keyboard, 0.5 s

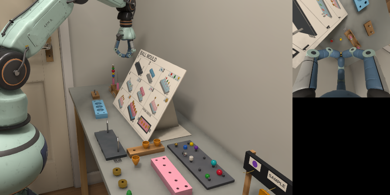R -96 297 1342, 0 100 0, -68 0 74, 7, tips 0 -12 132, 10 5 132, -9 5 132. Base. Camera 514, 0 35 93, 100 -1 0

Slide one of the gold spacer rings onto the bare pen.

> d1 f11 w14 x7
